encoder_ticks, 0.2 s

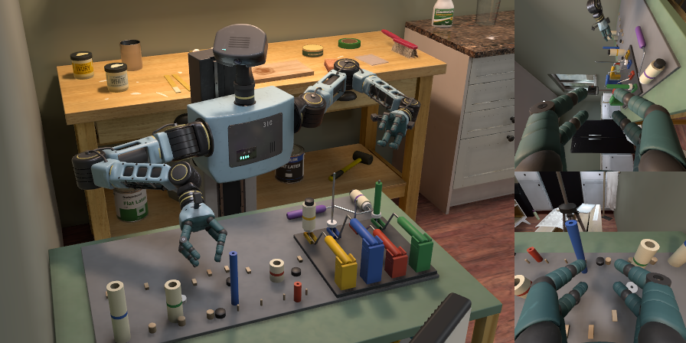R joints 119 93 -110 130 -135 61 -29, 528 -391 108, 85 -19 -50, -22 -98 0, 37, tips 18 -27 131, 19 27 131, -19 27 131, -19 -27 131. L joints 72 123 -79 124 10 59 81, 363 309 177, 49 -87 -1, -2 0 -100, 34, tips 18 26 131, 19 -25 130, -19 -25 131, -19 25 131. Torso joints 510. Base. Camera 1610 -910 950, -76 46 -46, 53 85 -1
3398,3106,797,3530,508,2745,1714,37,18,-27,131,19,27,131,-19,27,131,-19,-27,131,2869,3448,1152,3461,2167,2720,2970,34,18,26,131,19,-25,130,-19,-25,131,-19,25,131,510,0,0,2048

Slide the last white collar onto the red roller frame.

3371,3160,768,3470,447,2661,1706,37,18,-27,131,19,27,131,-19,27,131,-19,-26,131,2869,3449,1154,3461,2167,2720,2972,35,18,26,131,19,-25,130,-19,-25,131,-19,25,131,509,0,0,2048
